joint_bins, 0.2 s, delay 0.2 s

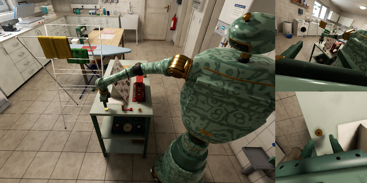R joints -32 59 33 63 97 -89 -138, 159 -718 69, -1 2 -100, -85 -53 0, 50. L joints 58 41 -36 96 -67 86 -77, 438 102 494, -21 -98 -7, -98 20 9, 110. Torso joints 440. Base. Camera 679 -114 834, -66 -39 -64, -52 85 2

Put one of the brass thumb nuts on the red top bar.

129 128 128 127 128 128 128 116 128 128 128 128 128 128 128 255 128 128 128 128
